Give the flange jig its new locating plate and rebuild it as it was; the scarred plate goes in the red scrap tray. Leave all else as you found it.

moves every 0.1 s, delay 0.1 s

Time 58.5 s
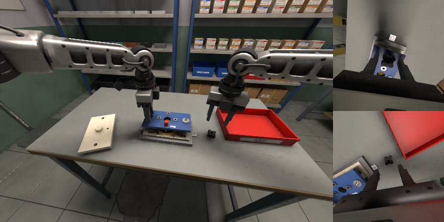C540 R547577327500600500592500460053e604516284 L480577337500600500513500599053e418511303 E501540

L500500500500557500500
L500500500500556500500e499505501
L500501500500556500500
L500500500500557500500
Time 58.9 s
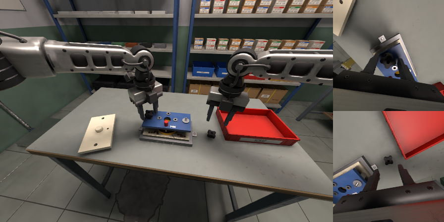C540 R547577327500600500592500460053e604516284 L480577337500600500583500555053e417514303 E501540

L500500500500544501460
L500500500500521500460
L500500500500505500462
hold
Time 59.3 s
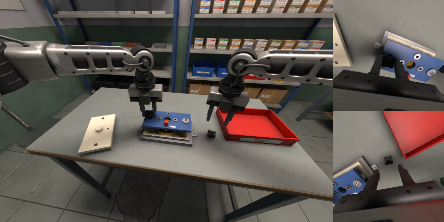C540 R546577327500600500592500460053e604516284 L480577337500600500600500497032e417516304 E501540

L500500500500487500500
L500500500500464500500e501494499
L500500500500449500500
L500500500500444500500
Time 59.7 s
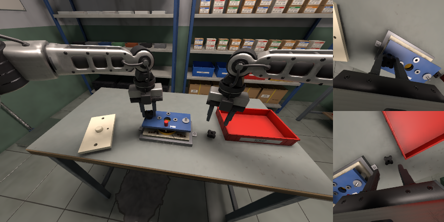C540 R547577327500600500592500460053e604516284 L480577337500600500598500522032e417515303 E501540

L501500500500443500500e501492498
L501500500500443500500
L501500500500444500500
L501500500500444500500
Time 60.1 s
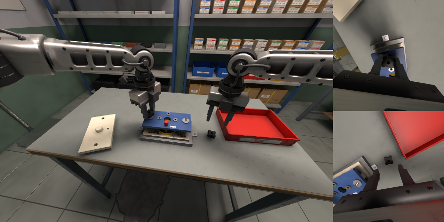C540 R547577327500600500592500460053e604516284 L480577337500600500548500588032e418512303 E501540

L501500500500443500500e503490498
L501500501500443500500
L501500501500443500500
L501500501500443500500
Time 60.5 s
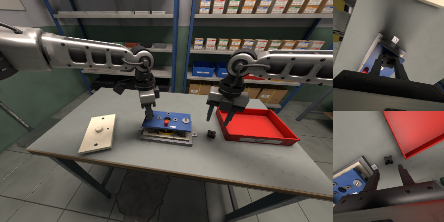C540 R547577327500600500592500460053e604516284 L480577337500600500465500594032e419509302 E501540

L501500501500444500500
L501500502500444500500e507489498
L501500502501443500500
L501500502501443500500
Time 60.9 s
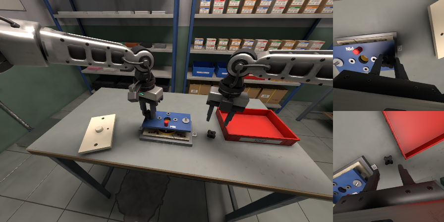C540 R547577327500600500592500460053e604516284 L480577337500600500407500536032e420505301 E501540

L500500502500443500500
L500500502500443500500
L500500502501443500500e508487496
L500500502500443500500
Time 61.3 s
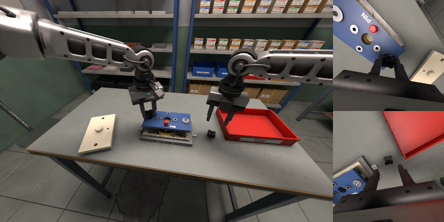C540 R546577327500600500592500460053e604516284 L480577337500600500412500453032e422501300 E501540

L499500502500443500500
L499500502500443500500
L499500501500456501500
L499500501500479501500
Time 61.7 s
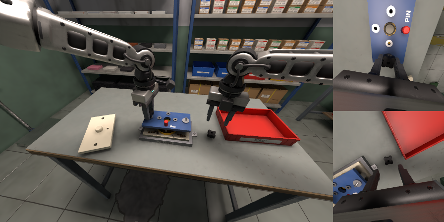C540 R546577327500600500592500460053e604516284 L481577337501600500478500402032e425496298 E501540

hold
hold
L499500501500500500521
hold
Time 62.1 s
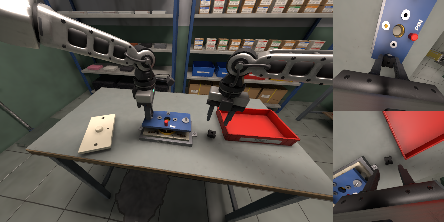C540 R546577327500600500592500460053e604516284 L481577337500600500497500400032e426495298 E501540

hold
hold
L500500500500504501500
L500500500500524500500
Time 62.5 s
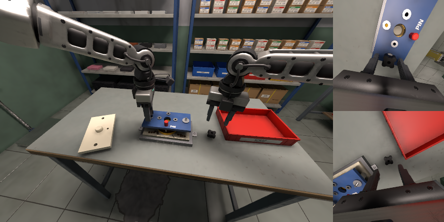C540 R547577327500600500592500460053e604516284 L480577337500600500497500400053e426495298 E501540

L500500500500545500500
L499501500500555500500
L500500500500557500500e494509503
L500500500500556500500
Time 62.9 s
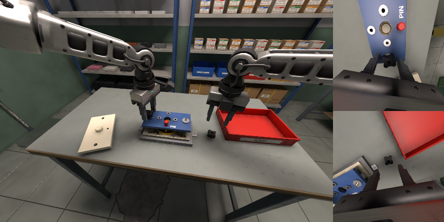C540 R547577327500600500592500460053e604516284 L480577337500600500444500417053e424499299 E501540

L500500500500556500500
L500500500500557500500
L500500500500557500500
L500500500500556500500
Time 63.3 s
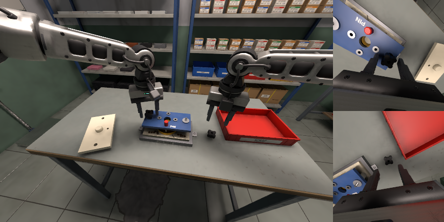C540 R547577327500600500592500460053e604516284 L480577337500600500401500488053e421503301 E501540

L500500500500556500500e497506502
L500500500500557500500
L500500500500557500500
L500501500500556500500
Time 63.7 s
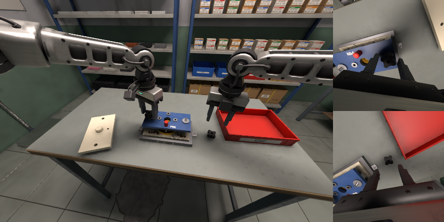C540 R547577327500600500592500460053e604516284 L480577337500600500434500575053e419508302 E501540

L500500500500556500500
L500500500500557500500e498506501
L500500500500557500500
L500500500500556500500
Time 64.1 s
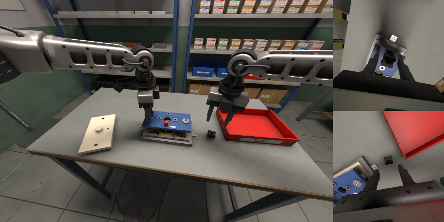C540 R547577327500600500592500460053e604516284 L480577337500600500502500600053e418511303 E501540

L500500500500556500500
L500500500500557500500
L500500500500557500500e500504501
L500500500500556501500
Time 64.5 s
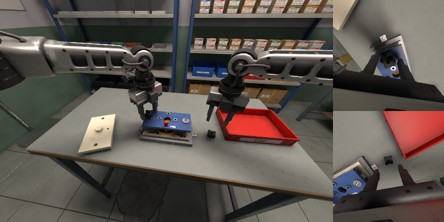C540 R547577327500600500592500460053e604516284 L480577337500600500577500564053e417514303 E501540

L500500500500552501460
L500500500500533500460
L500500500500512500460
L500500500500502500490
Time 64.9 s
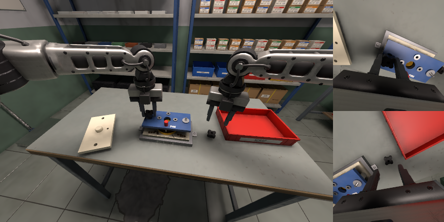C540 R547577327500600500592500460053e604516284 L480577337500600500600500499032e417516303 E501540

L500500500500496500490
L500500500500476500490
L500500500500455500500e501494499
L500500500500445500500
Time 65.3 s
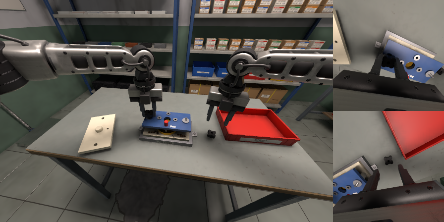C540 R547577327500600500592500460053e604516284 L480577337500600500599500512032e417516303 E501540

L501500500500443499500
L501500500500443499500e501492498
L501500500500444500500
L501500500500444499500
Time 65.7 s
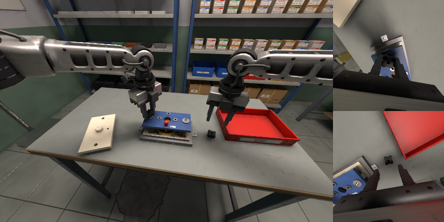C540 R547577327500600500592500460053e604516284 L480577337500600500557500582032e418513303 E501540

L501500501501443499500
L501500501501443500500e503491498
L501500501501443500500
L501500501501443500500
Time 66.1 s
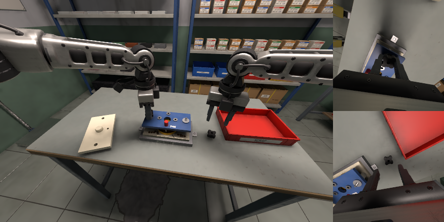C540 R547577327500600500592500460053e604516284 L480577337500600499466500594032e419509302 E501540

L501500501501443500500
L501500502501443500500e503489497
L501500502501444500500
L501500502501444500500
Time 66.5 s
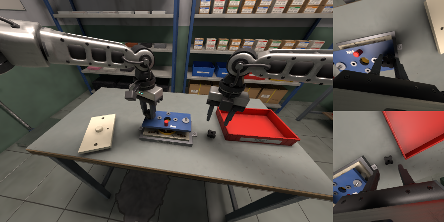C540 R547577327500600500592500460053e604516284 L480577337500600499411500545032e420506302 E501540

L500500502501443500500
L500500502501443500500e507487496
L500500502501443500500
L500500502500443500500
